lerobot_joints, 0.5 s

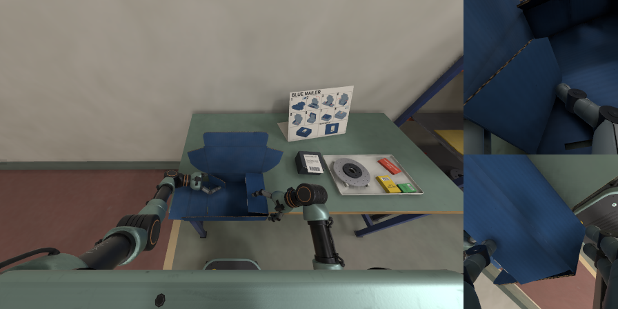R joints -14 5 121 34 -94 139, 367 -138 880, 16 49 -86, -62 -62 -47, 105, tips 0 -62 145, 12 60 147, -12 60 146. L joints 24 5 39 81 -82 -51, 512 66 824, 8 -96 -28, -91 4 -41, 38, tips 0 26 144, 12 -31 147, -12 -26 147. Torso joints 789. Base. Head 0 52. Camera 123 -1 1545, 62 0 -78, 0 -100 0
{"right_j1.pos": -14.3, "right_j2.pos": 4.6, "right_j3.pos": 120.6, "right_j4.pos": 33.6, "right_j5.pos": -93.9, "right_j6.pos": 139.1, "right_grip.pos": 84, "right_thumb_x.pos": 0.0, "right_thumb_y.pos": -62.4, "right_thumb_z.pos": 145.2, "right_index_x.pos": 11.5, "right_index_y.pos": 60.2, "right_index_z.pos": 146.9, "right_middle_x.pos": -11.5, "right_middle_y.pos": 59.8, "right_middle_z.pos": 146.4, "left_j1.pos": 24.0, "left_j2.pos": 5.1, "left_j3.pos": 38.8, "left_j4.pos": 80.8, "left_j5.pos": -82.2, "left_j6.pos": -51.0, "left_grip.pos": 30, "left_thumb_x.pos": 0.0, "left_thumb_y.pos": 26.1, "left_thumb_z.pos": 143.7, "left_index_x.pos": 11.5, "left_index_y.pos": -30.8, "left_index_z.pos": 147.1, "left_middle_x.pos": -11.5, "left_middle_y.pos": -26.4, "left_middle_z.pos": 146.7, "t1.pos": 789.1, "forward.pos": 0.0, "left.pos": 0.0, "turn_left.pos": 0.0, "pan.pos": 0.0, "tilt.pos": 51.5}

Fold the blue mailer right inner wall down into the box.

{"right_j1.pos": -6.9, "right_j2.pos": 5.0, "right_j3.pos": 113.8, "right_j4.pos": 33.9, "right_j5.pos": -97.4, "right_j6.pos": 114.0, "right_grip.pos": 82, "right_thumb_x.pos": 0.0, "right_thumb_y.pos": -60.7, "right_thumb_z.pos": 145.6, "right_index_x.pos": 11.5, "right_index_y.pos": 60.3, "right_index_z.pos": 147.0, "right_middle_x.pos": -11.5, "right_middle_y.pos": 60.2, "right_middle_z.pos": 146.3, "left_j1.pos": 24.1, "left_j2.pos": 5.0, "left_j3.pos": 37.0, "left_j4.pos": 80.4, "left_j5.pos": -81.0, "left_j6.pos": -53.7, "left_grip.pos": 35, "left_thumb_x.pos": 0.0, "left_thumb_y.pos": 35.3, "left_thumb_z.pos": 145.8, "left_index_x.pos": 11.5, "left_index_y.pos": -24.3, "left_index_z.pos": 146.8, "left_middle_x.pos": -11.5, "left_middle_y.pos": -26.6, "left_middle_z.pos": 146.7, "t1.pos": 788.1, "forward.pos": 0.0, "left.pos": 0.0, "turn_left.pos": 0.0, "pan.pos": -0.1, "tilt.pos": 51.5}
